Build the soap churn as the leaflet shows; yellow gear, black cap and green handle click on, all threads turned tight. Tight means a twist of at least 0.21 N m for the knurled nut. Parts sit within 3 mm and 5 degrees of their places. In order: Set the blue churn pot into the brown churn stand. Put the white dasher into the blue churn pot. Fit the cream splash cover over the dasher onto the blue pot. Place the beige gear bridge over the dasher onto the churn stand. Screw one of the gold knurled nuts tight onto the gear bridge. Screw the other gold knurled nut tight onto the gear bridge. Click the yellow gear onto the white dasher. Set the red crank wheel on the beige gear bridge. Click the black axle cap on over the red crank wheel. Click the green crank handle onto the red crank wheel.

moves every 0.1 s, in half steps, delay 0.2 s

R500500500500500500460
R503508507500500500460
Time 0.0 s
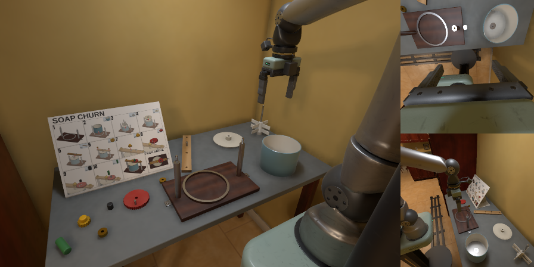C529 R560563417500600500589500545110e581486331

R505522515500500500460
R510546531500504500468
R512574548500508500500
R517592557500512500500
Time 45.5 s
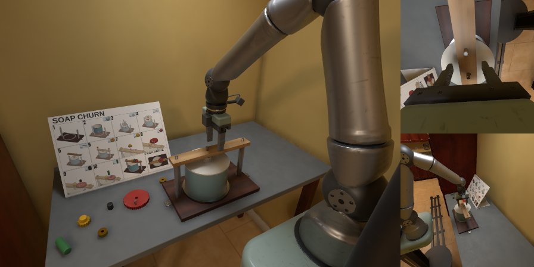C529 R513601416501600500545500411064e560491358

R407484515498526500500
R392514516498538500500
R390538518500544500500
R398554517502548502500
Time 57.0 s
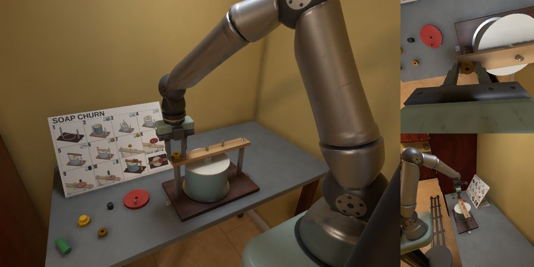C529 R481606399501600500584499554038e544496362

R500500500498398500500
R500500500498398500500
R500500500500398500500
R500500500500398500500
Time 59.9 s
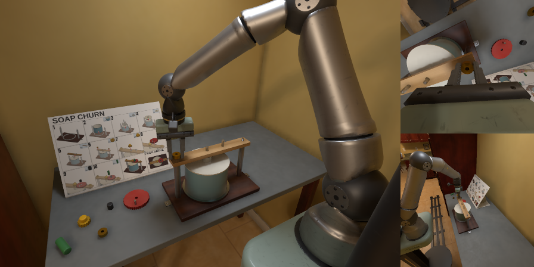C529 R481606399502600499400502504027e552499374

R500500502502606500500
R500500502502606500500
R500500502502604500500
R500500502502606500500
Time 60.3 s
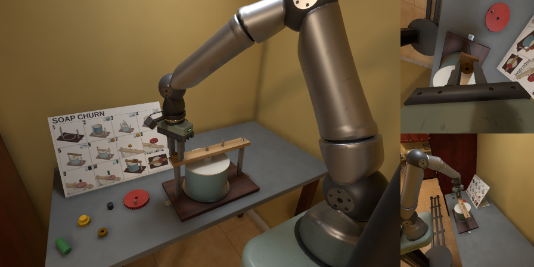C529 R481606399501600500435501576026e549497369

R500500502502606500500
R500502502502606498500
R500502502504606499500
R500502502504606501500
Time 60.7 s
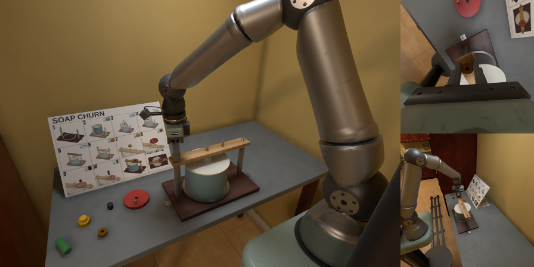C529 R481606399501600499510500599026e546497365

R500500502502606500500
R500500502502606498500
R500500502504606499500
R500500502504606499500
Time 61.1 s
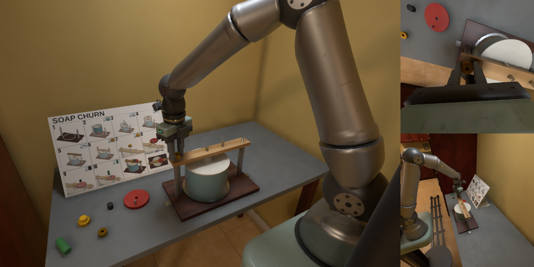C529 R481606399501600499580499560026e544496361

R500500502502604500500
R500500502502606500500
R500500502502606498500
R500500502502604498500
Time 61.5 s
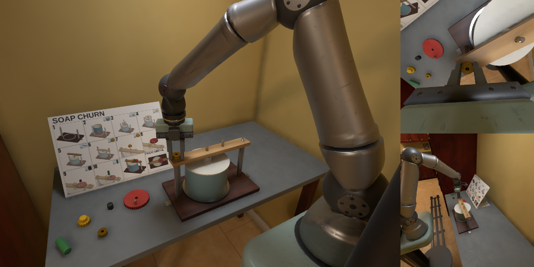C529 R481606399501600500599499483026e541496357

R500500502502604498500
R500500502502606498500
R500500502502606500500
R500500502502606500500
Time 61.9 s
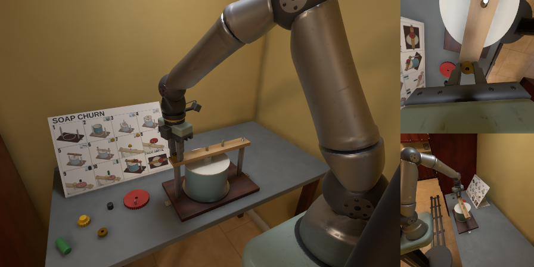C529 R481607399501600500556499417026e539496354

R500500502502606498500
R500500502504606499500
R500500502504602501500
R500500502502570500500
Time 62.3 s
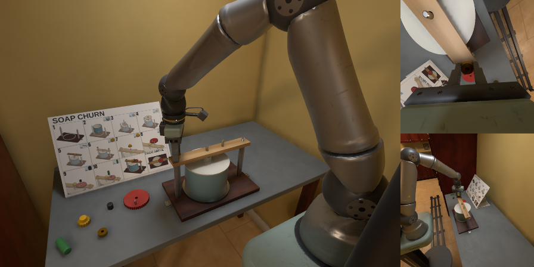C529 R481607399502600499477500403026e536497350

hold
R500500502502504500500
hold
R500500502502500498512
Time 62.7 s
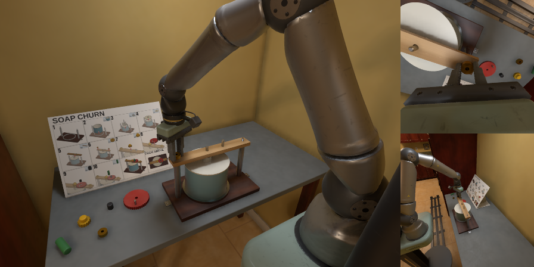C529 R481607399501600499440500420026e535497348

hold
hold
R500500500500498500500
R500500498500496500500
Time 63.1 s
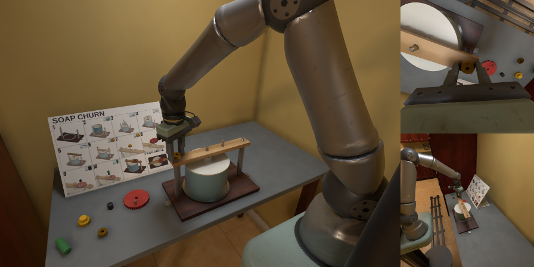C529 R481607399502600500439501421038e535497348

R500502500500462500500
R500502500498418500500
R502500500498396500500
R502498500498392500500
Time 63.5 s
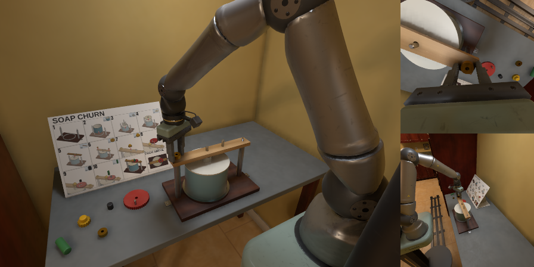C529 R481607399501600501458501409038e536497350

R500500498498392500500
R498502500498392500500
R500500500498392500500
R500500500498392500500
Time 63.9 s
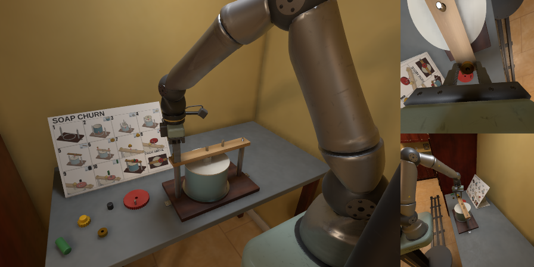C529 R481607399502600500538500408038e539496353

R500500500498392500500
R500500500498392500500
R500500500498394500500
R500500500498392500500
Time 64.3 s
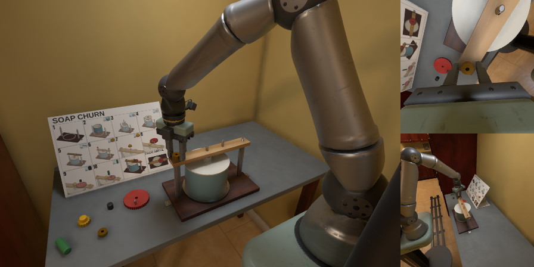C529 R481607399502600500594499467038e541496357

R500500500498392500500
R500500500498392500500
R500500500498392500500
R500500500498392500500
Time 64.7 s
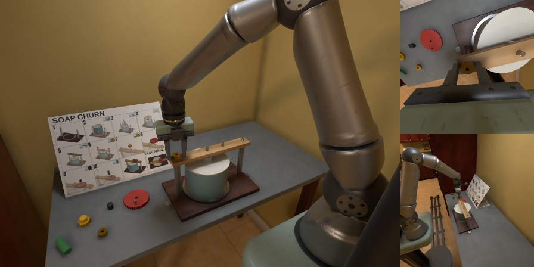C529 R481607399501600500588498547038e544496361

R500500500498392500500
R500500500498392500500
R500500500498392500500
R500500500498392500500
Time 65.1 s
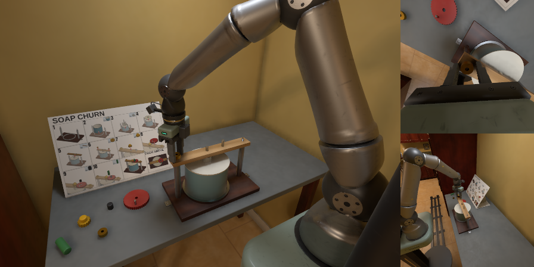C529 R481607399501600500524499597038e546497365

R500500500498394500500
R500500500498394500500
R500500500500392500500
R500500500500392500500
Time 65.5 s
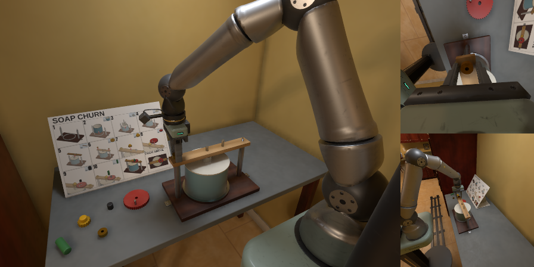C529 R481607399502600500436501577038e549497369

R500500500498392500500
R500500502498392500500
R500500500498392500500
R500500498498392500500
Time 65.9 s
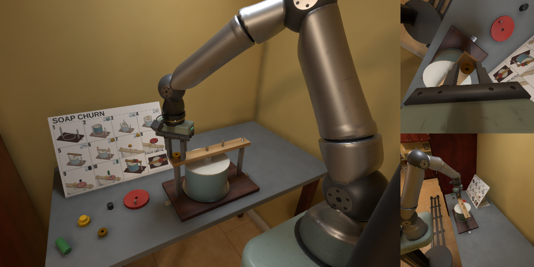C529 R481607399502600501401502515038e552499374

R500502500498392500500
R502500500498392500500
R500500500498392500500
R500500500498396500500e521522545
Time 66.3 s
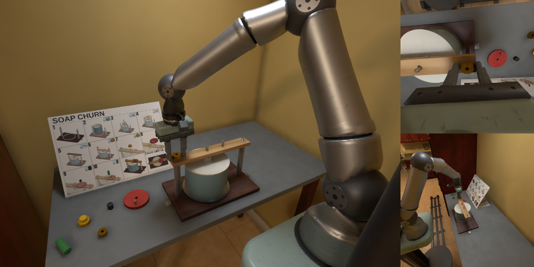C529 R481607399502600501423502436038e555501381

R500500500498430500500
Re510512519
R498500500500496500500
R500500502500500500462
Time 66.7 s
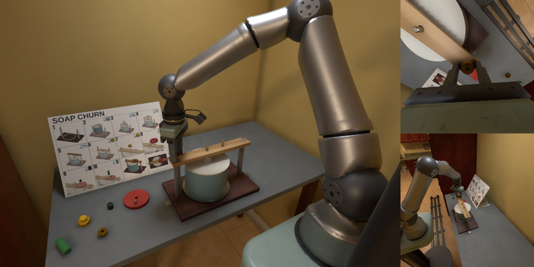C529 R481607399502600500475501403038e559505388

hold
hold
hold
R502500500500504500500
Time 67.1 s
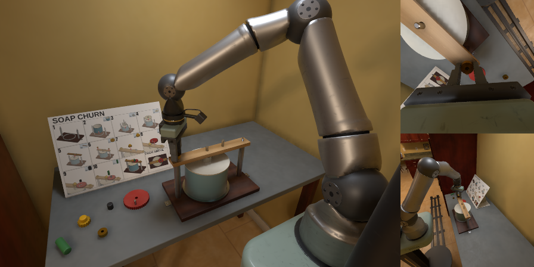C529 R481607399502600500476501403026e559505388

R502500500500536500500e503500505
R502500500502578500500
R502502500502598500500
R502502500502602500500
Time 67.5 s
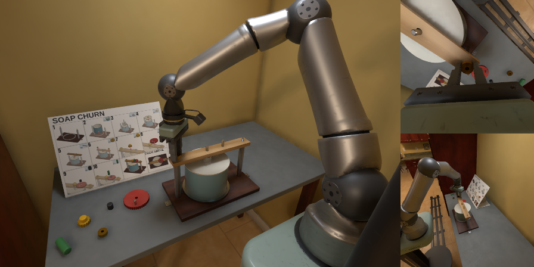C529 R481607399501600500441501420026e558504387

R502502500502604498500
R502502500502604498500
R500502500502604498500
R500502500502602498500
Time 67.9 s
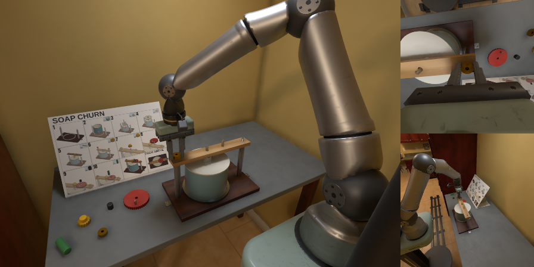C529 R481607399501600500403501476026e555501380

R500502500502600498500
R500502500502602500500
R500502500502602500500
R500502500502602500500
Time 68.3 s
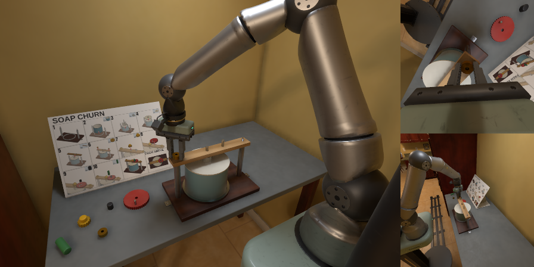C529 R481607399501600500415501552026e552498374

R500502500502602500500
R500502500502602500500
R498502502502600500500
R498502502502602498500
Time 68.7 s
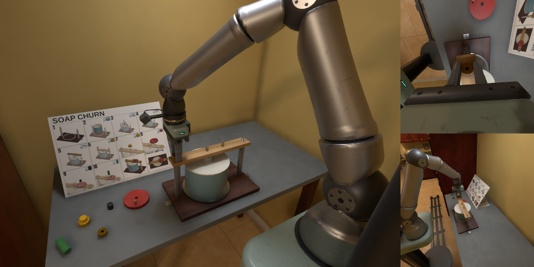C529 R481607399501600500477501597026e549497369

R498502502502602498500
R500502502504602501500
R500502502504602501500
R500502502502602498500
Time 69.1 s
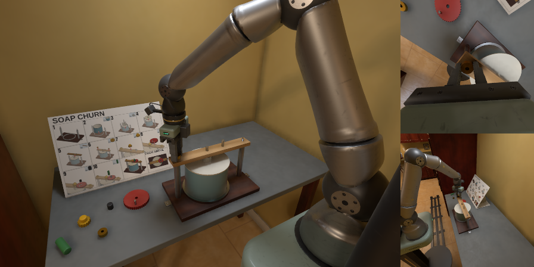C529 R481607399501600500552500585026e546496365

R500502502502602498500
R500502502502600498500
R500502502502602498500
R500502502502602498500
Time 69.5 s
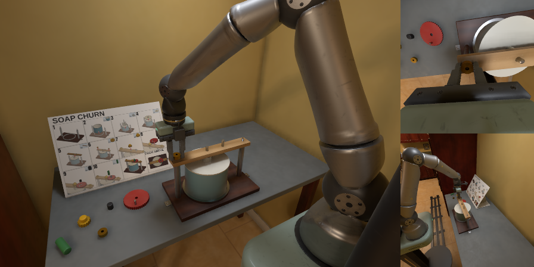C529 R481607399501600500597499524026e544496361

R500502502502602498500
R502502502502602498500
R502502502502602498500
R502502502502602498500
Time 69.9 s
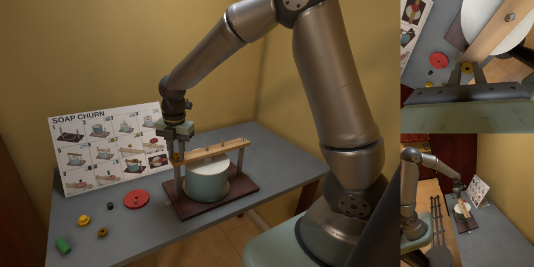C529 R481607399501600500585499447026e541496357

R502502502502602500500
R502502502502600500500
R502502502502602498500
R502502502502600498500
